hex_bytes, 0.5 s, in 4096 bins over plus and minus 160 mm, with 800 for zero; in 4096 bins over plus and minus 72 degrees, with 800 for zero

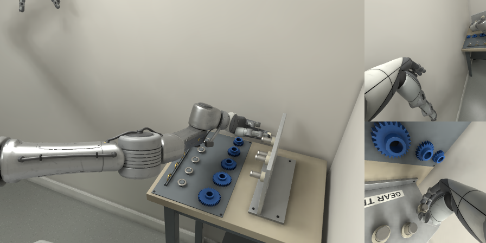R 284 643 814, 91 0 -41, 33 58 75, 22, tips 15 31 134, 25 70 135, 7 69 135, -11 47 60. L -526 307 1158, 0 100 0, -87 0 -50, 104, tips 9 10 133, 25 -112 135, 6 -113 135, -11 -113 131. Base. Camera 758, 0 58 81, 100 0 0

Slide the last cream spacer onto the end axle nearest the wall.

7FF7FD8DA7FE7EF803EEE7F38017FE800800800800800800800800800800800800800800800000800800800800800800800800800800800800800800800
